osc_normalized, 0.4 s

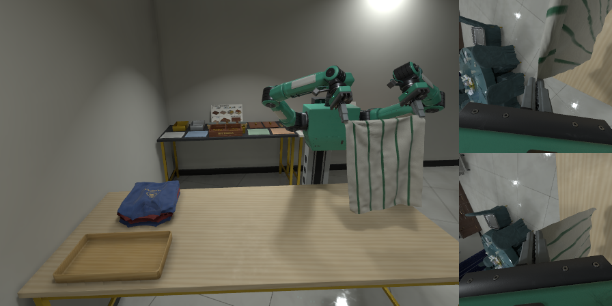R 753 -181 568, 64 5 -77, -76 -6 -64, 2. L 727 128 571, 64 5 -76, -76 -6 -65, 3. Base. Camera 1747 -588 797, -94 -6 -35, -5 100 -3

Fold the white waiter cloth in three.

[0.100, -0.029, -0.042, 0.009, -0.023, 0.000, 0.99, 0.100, -0.029, -0.088, -0.004, -0.028, 0.000, 0.99, 0.000, 0.000, 0.000]
